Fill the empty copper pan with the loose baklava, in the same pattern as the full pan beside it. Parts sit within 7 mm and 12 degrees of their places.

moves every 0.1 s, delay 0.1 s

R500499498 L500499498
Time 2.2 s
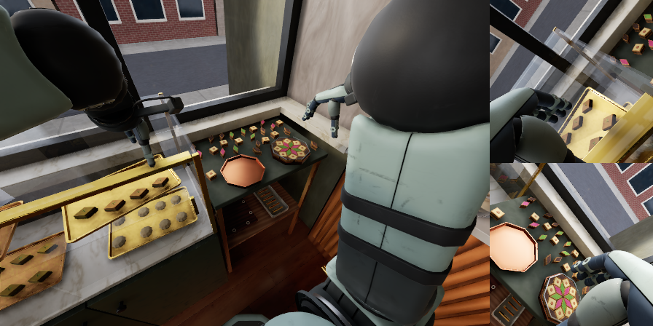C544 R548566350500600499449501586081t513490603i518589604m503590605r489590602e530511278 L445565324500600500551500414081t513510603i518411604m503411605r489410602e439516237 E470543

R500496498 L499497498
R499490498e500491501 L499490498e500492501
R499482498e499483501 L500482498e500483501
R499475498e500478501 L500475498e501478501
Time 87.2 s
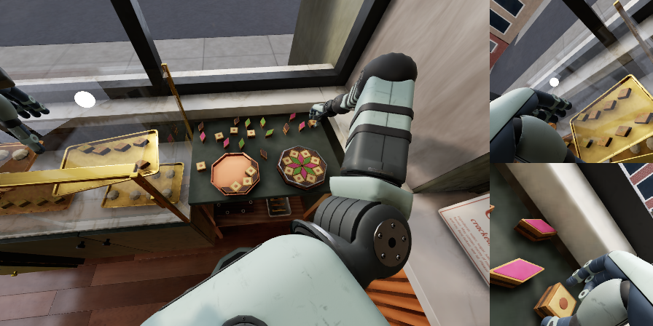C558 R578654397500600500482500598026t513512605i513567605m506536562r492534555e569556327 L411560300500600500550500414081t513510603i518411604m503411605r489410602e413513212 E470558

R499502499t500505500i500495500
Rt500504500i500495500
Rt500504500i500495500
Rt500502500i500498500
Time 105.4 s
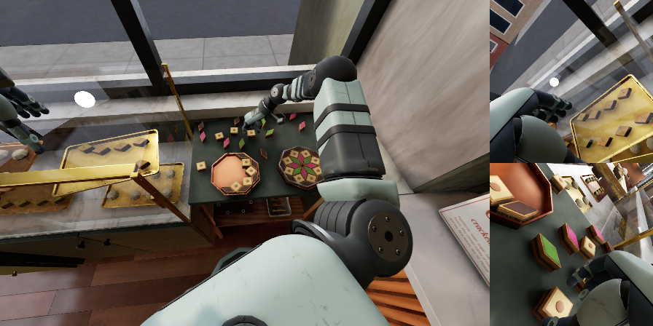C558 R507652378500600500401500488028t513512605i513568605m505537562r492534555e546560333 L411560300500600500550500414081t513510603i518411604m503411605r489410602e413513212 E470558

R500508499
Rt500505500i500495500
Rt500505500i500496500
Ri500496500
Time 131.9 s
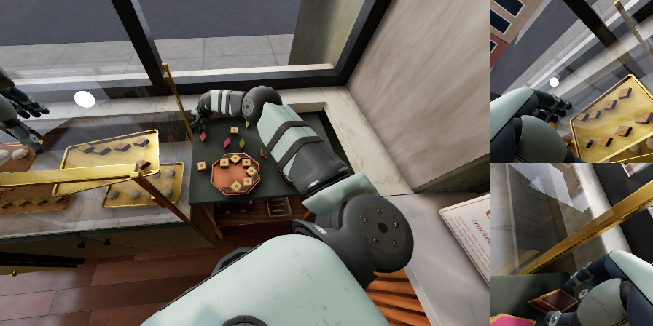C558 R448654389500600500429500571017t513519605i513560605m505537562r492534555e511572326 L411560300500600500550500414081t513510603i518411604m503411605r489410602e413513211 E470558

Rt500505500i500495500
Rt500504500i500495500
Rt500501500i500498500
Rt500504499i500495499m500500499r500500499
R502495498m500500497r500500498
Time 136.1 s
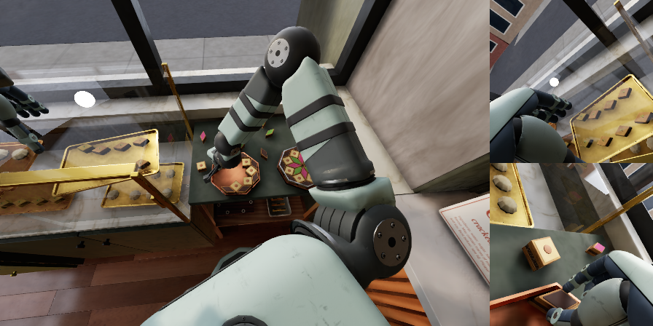C558 R472653335500600502442498581013t513521605i513558606m505537557r492534552e520544323 L411560300500600500550500414081t513510603i518411604m503411605r489410602e413513212 E470558

Ri500504499r500500502
Rt500498499i500502499m500500504r500500503
hold
Rm500500503
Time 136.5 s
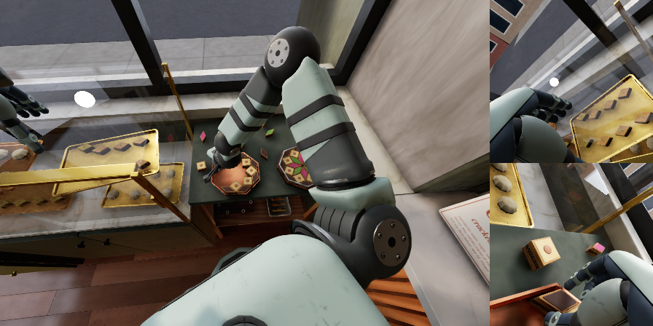C558 R472653336500600502442498581019t512517605i513561605m505537560r492534554e520544323 L411560300500600500550500414081t513510603i518411604m503411605r489410602e413513212 E470558

hold
Ri500499500
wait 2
R500494499
R501488500t500498500i499503500
R503484504500498500500t500494500i499506500
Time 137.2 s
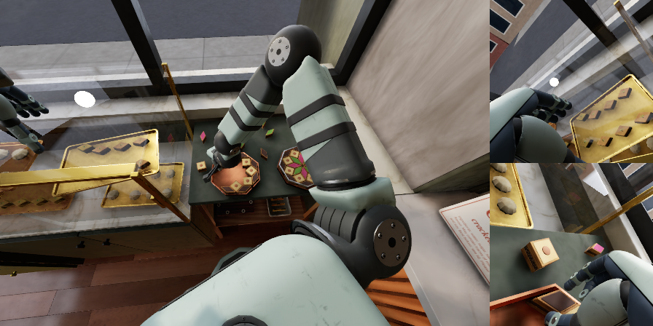C558 R472651336500600502442498581019t512517604i513561605m505537562r492534555e521543323 L411560300500600500550500414081t513510603i518411604m503411605r489410602e413513212 E470558

R505484510500495500500i500506500
R508487519500489499500
R511491527500485499500i500502500
R513495533499482500500i500501500
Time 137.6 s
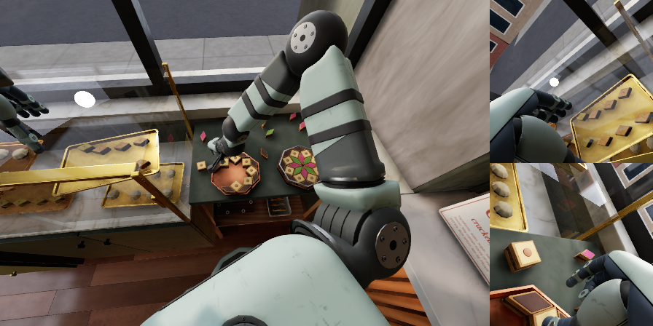C558 R474646342500600502433499574027t512512604i513567605m505537562r492534555e529539323 L411560300501600500550500414081t513510603i518411604m503411605r489410602e414513212 E470558

R515498535499481500500
R515499536500480500500
R514500536500480500500
R513501536500480499500
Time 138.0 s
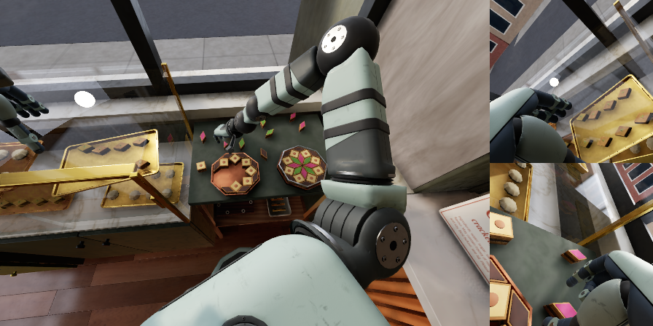C558 R479645357499600501415499553028t512512604i513567605m505537562r492534555e543542326 L411560300500600500550500414081t513510603i518411604m503411605r489410602e413513211 E470558

R513502536500481499500
R513504535499481500500
R513506533499480500500
R511507527500480500500
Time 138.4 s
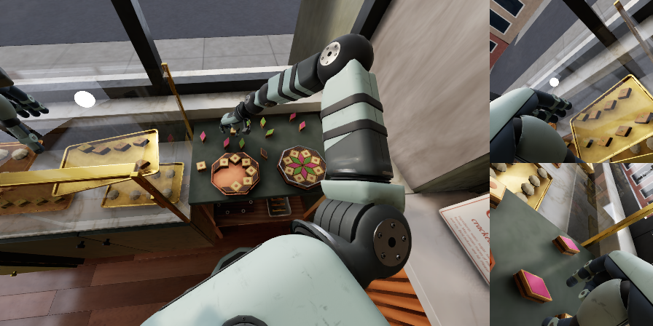C558 R484646372499600500404499527028t512512604i513567605m505537562r492534555e547549329 L411560300500600500550500414081t513510603i518411604m503411605r489410602e413513212 E470558

R509507521500481500500
R505505513500485500500
R503503507500489499500
R501501502
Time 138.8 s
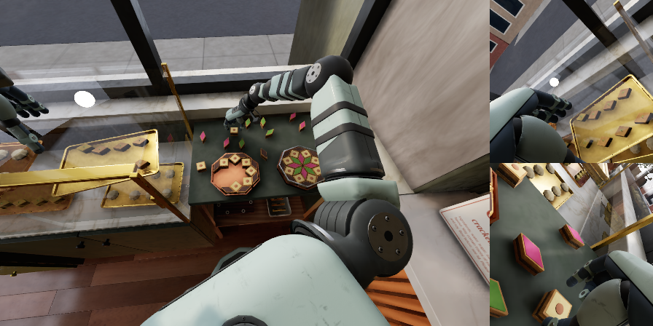C558 R487649380500600500400500502028t512512604i513567605m505537562r492534555e544559332 L411560300500600500550500414081t513510603i518411604m503411605r489410602e413513211 E470558

hold
hold
R500499499500500500500
R500499499
hold
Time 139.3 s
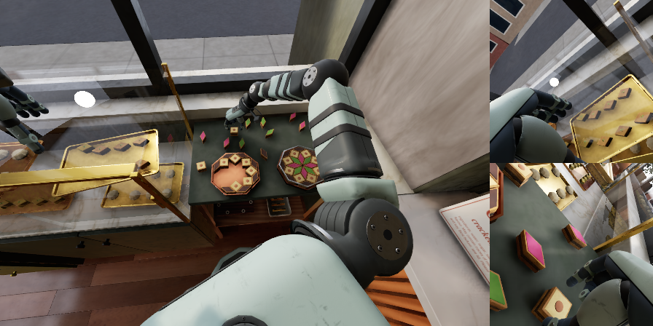C558 R488650381500600500400500499028t512512604i513567605m505537562r492534555e543562333 L411560300500600500550500414081t513510603i518411604m503411605r489410602e413513211 E470558

hold
hold
R500499498
R499499498
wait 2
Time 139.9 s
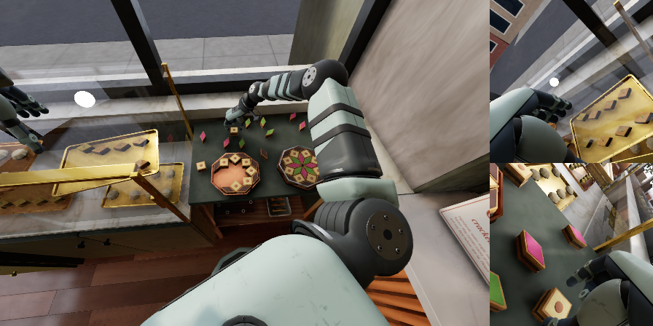C558 R487650381500600500400500499028t512512604i513567605m505537562r492534555e543562333 L411560300500600500550500414081t513510603i518411604m503411605r489410602e413513211 E470558

hold
R499508499
R499517501500499500500t500502500i500498500
R499516500t500505500i500495500
R499508500
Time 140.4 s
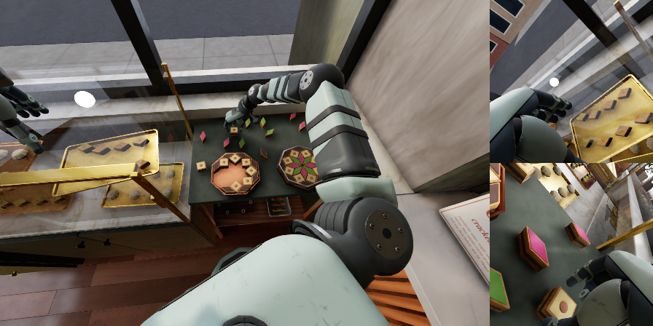C558 R487653382500600500400500499028t512512604i513567605m505537562r492534555e542565334 L411560300500600500550500414081t513510603i518411604m503411605r489410602e413513212 E470558

Rt500505500i500495500
Ri500495500
Rt500503500i500495500
R501499498t500500501i500499500
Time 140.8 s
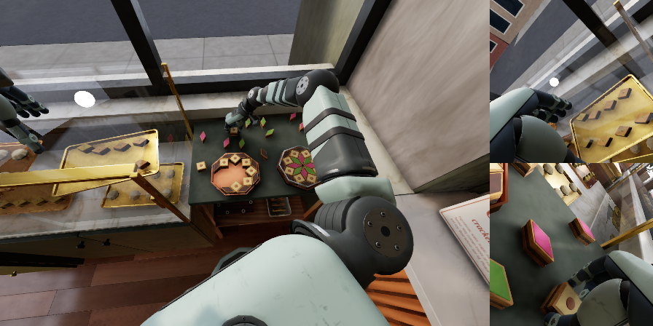C558 R486655382500600500400500498020t513517604i513562605m505537562r492534555e541567334 L411560300500600500550500414081t513510603i518411604m503411605r489410602e413513211 E470558

Rt500504499i500497499m500500499r500500499
R500495499m500500497r500500498
R500490498t501506499i501495499
R500483496500498500500t501504500m500500497r500500498
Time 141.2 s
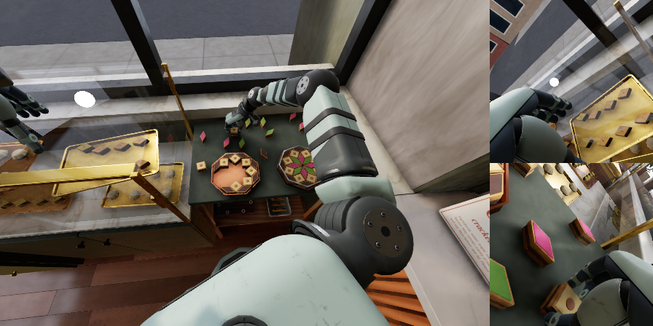C558 R487655382500600500400500498019t512517604i512561605m506537561r492534554e541567334 L411560300500600500550500414081t513510603i518411604m503411605r489410602e413513211 E470558

R499479492500495500500m500500498r500500498
R497478484500490501500t500504500m500500498
R496481475500487500500r500501498
R494487465500485500500
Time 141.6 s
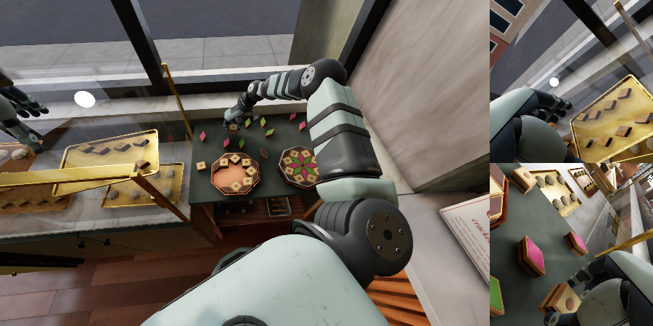C558 R486647379500600500400500491019t513517605i513560605m506537558r492534552e542560333 L411560300500600500550500414081t513510603i518411604m503411605r489410602e413513211 E470558

R491490457501483500500e497478494
R491493451500483500500e497479493
R491495448500483500500e494480493
R491498448500483500500e490483493
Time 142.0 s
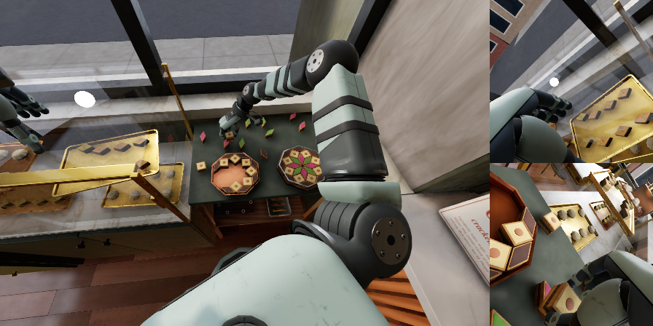C558 R483643362500600500405500468019t513517605i513560605m506537557r492535551e542550330 L411560300500600500550500414081t513510603i518411604m503411605r489410602e413513211 E470558

R491499449500483499500e486485493
R491501450500483499500
R492503452500483500500
R493505460500483500500
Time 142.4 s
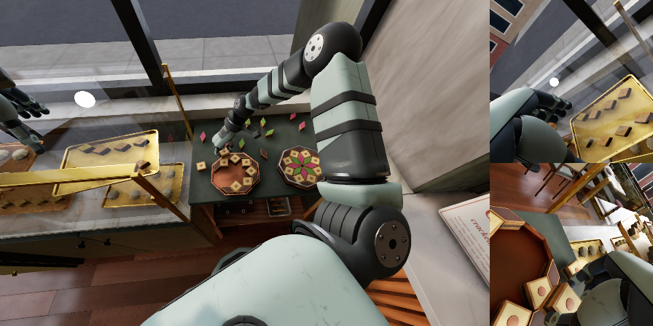C558 R480643341500600501416500446019t513517605i513560605m506537557r492535551e537543326 L411560300500600500550500414081t513510603i518411604m503411605r489410602e413513212 E470558

R495506468499484500500
R497505478499487500500
R498504486500490500500
R499502494500495500500
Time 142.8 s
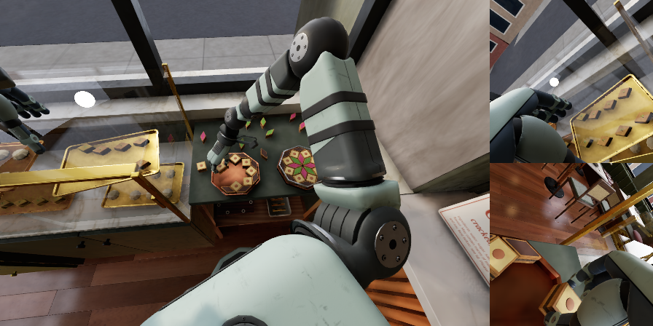C558 R478646327500600500430500429019t513517605i513560605m506537557r492535551e530542325 L411560300500600500550500414081t513510603i518411604m503411605r489410602e413513212 E470558

R500500498500498500500
hold
hold
hold
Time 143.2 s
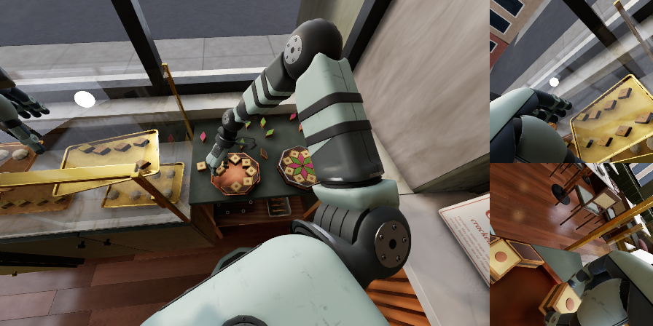C558 R477646326500600500434500425019t513517605i513560605m506537557r492535551e529542325 L411560300500600500550500414081t513510603i518411604m503411605r489410602e413513212 E470558

hold
R501500500
hold
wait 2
R501500499503499503500
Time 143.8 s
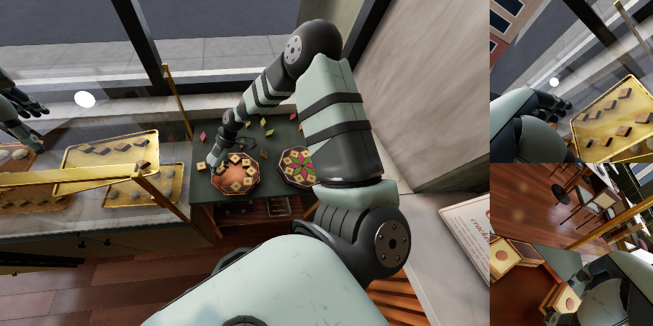C558 R477647326500600500434500425019t513517605i513560605m506537557r492535551e529542325 L411560300500600500550500414081t513510603i518411604m503411605r489410602e413513212 E470558

R500502499506499505500
R500504499505499504500
R501505499
R501507500
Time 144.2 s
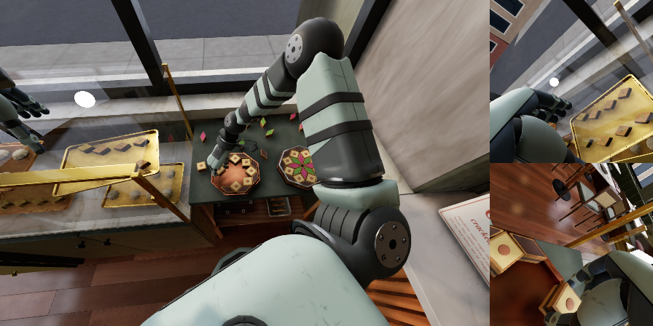C558 R477648326495600505434501424019t513517605i513560605m506537557r492535551e529542325 L411560300500600500550500414081t513510603i518411604m503411605r489410602e413513212 E470558

R500509500
R500511499
R500511499
R500508500
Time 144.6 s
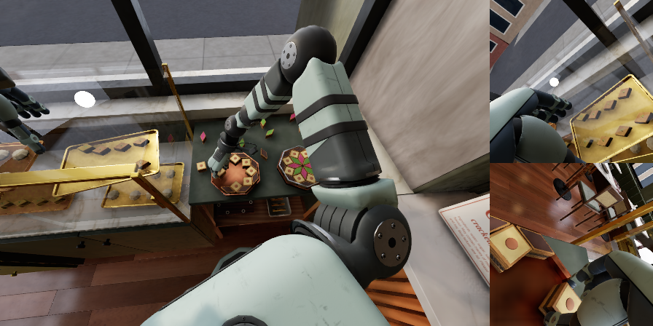C558 R477652326495600505435501424019t513517605i513560605m506537557r492535551e528545326 L411560300500600500550500414081t513510603i518411604m503411605r489410602e413513212 E470558

R499506500
R499503500
R499502499i500497500
Rt500501500i500499500
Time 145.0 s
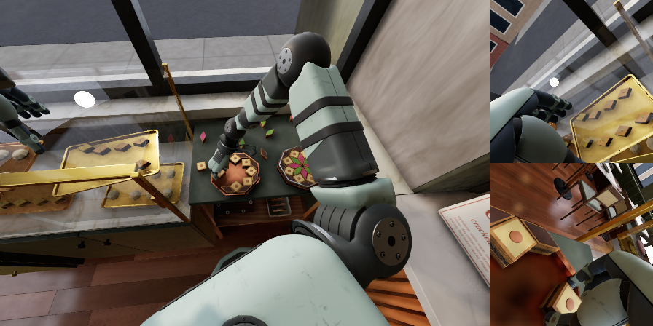C558 R477655327495600505435501424019t513517605i513560605m506537557r492535551e527547326 L411560300500600500550500414081t513510603i518411604m503411605r489410602e413513212 E470558

Rt500499500i500501500
hold
Rt500499500i500501500
Rt500499500i500501500
Rt500497500i500503500
hold
Rm500500502r500499502
Ri500501500m500500503r500499503
Rm500500504r500499504
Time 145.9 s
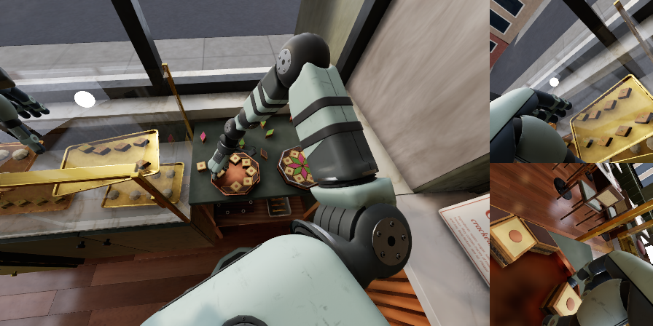C558 R476655327495600505435501424024t512513605i513564605m506537558r492535551e526548327 L411560300500600500550500414081t513510603i518411604m503411605r489410602e413513212 E470558

Ri500501500
hold
Rm500500501r500500501
hold
R501498499
R501491499
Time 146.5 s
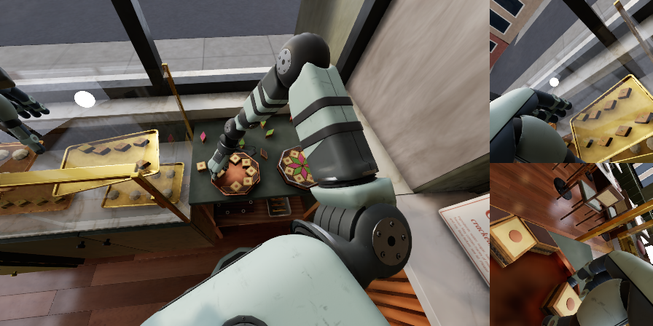C558 R476655327495600505435501424025t513513605i513565605m506537562r492534555e526548327 L411560300500600500550500414081t513510603i518411604m503411605r489410602e413513212 E470558

R502483500t500502500i500499500
R506480502500503500500t500503500i500498500
R513482506499506500500t500505499i500496499m500500498r500500499
R524487512499511500500t500502500i500498500m499500500r500500501
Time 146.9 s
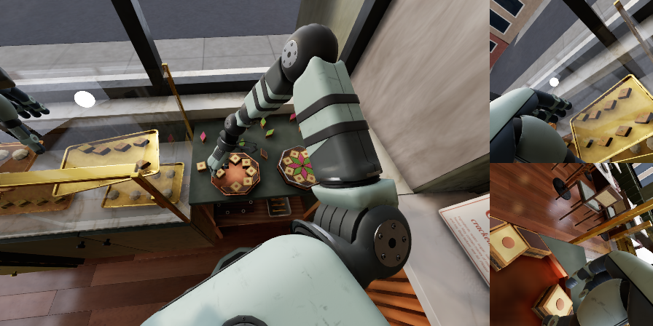C558 R477649327495600506433501425024t513514605i513565605m506537562r492534555e529543325 L411560300500600500550500414081t513510603i518411604m503411605r489410602e413513212 E470558

R532491517499515500500t500504500i500496500r500500499
R539494520499518499500t500499500i500500501m500500501r500500501
R542497523498519499500
R543499523498519499500
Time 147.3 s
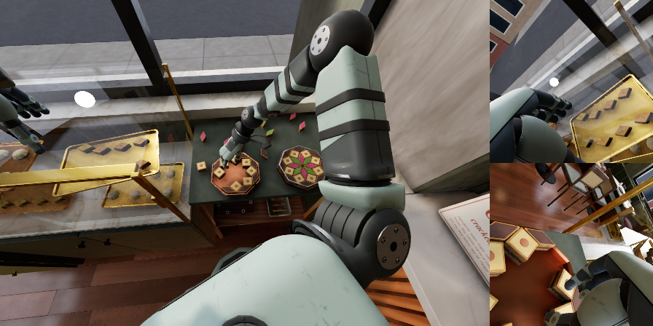C558 R489645334497600505420500440019t513518605i513561605m505536562r492534555e541539325 L411560300500600500550500414081t513510603i518411604m503411605r489410602e413513212 E470558

R544501524498520499500e539505499
R542504522499520499500
R540507521499520500500
R533508518498519500500
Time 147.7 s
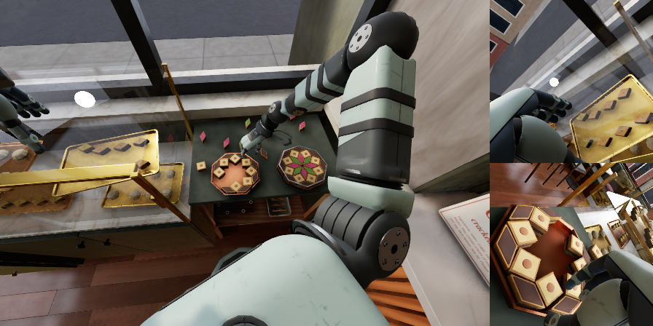C558 R507646345499600503406500466021t512516604i513562606m505537562r492534556e557540324 L411560300500600500550500414081t513510603i518411604m503411605r489410602e413513212 E470558

R526508514498519500500
R517506509499516499500
R510503505499512499500
R504501501500506500500
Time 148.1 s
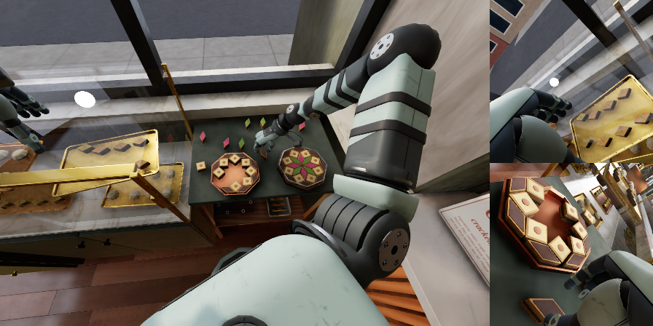C558 R518649351500600500400500492021t512516604i513562606m505537562r492534556e566543323 L411560300500600500550500414081t513510603i518411604m503411605r489410602e413513212 E470558

hold
hold
hold
hold
hold
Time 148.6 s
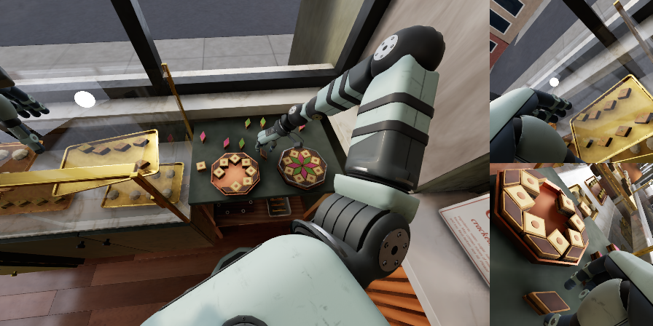C558 R519649352500600500400500497021t512516604i513562606m505537562r492534556e567544323 L411560300500600500550500414081t513510603i518411604m503411605r489410602e413513212 E470558

R499499498
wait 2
R500499498
hold
R500503499
R500509499
R499511499t500503500i500495499
R500508499t500505500i500494499
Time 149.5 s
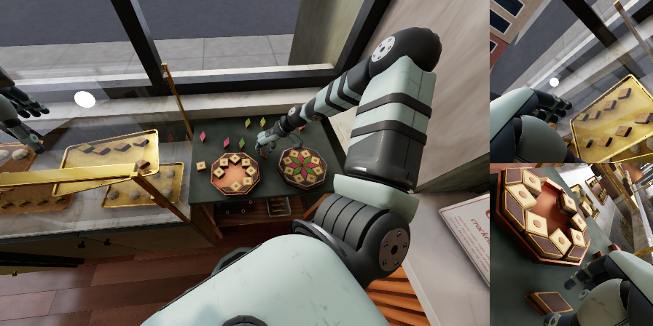C558 R519651352500600500400500497021t512516604i513562606m505537562r492534556e567545324 L411560300500600500550500414081t513510603i518411604m503411605r489410602e413513212 E470558

R500504499i500494500
Rt500504500
Rt500504500i500496500
Rt500504500i500495500
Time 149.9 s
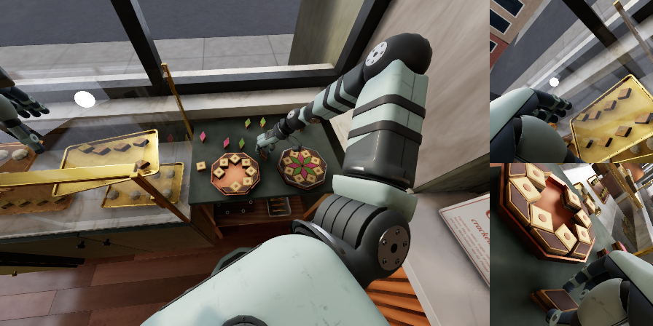C558 R519654352500600500400500497014t513520604i513557605m505537562r492534556e567547325 L411560300500600500550500414081t513510603i518411604m503411605r489410602e413513212 E470558

Rt500502500i500496500
R500497499t500503499i500496499r500500499
R500493499t500504499m500500498r500500498
R499487497t501506499i501494499m500500497r500500497
R497481496
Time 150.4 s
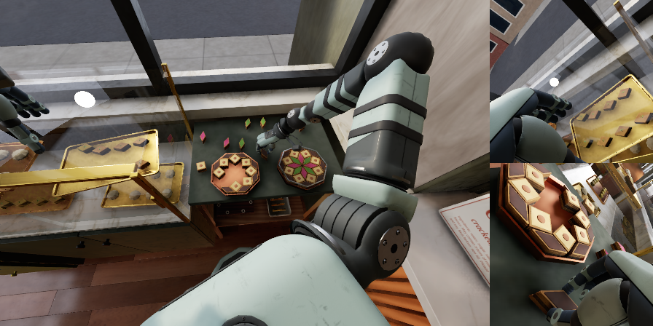C558 R519653352499600500400499497011t513522604i513554605m505537562r492534555e567546324 L411560300500600500550500414081t513510603i518411604m503411605r489410602e413513212 E470558

R491478493t500506499m500500497r500500498
R484480488500499499500
R475484482
R467490477500498500500r500501499
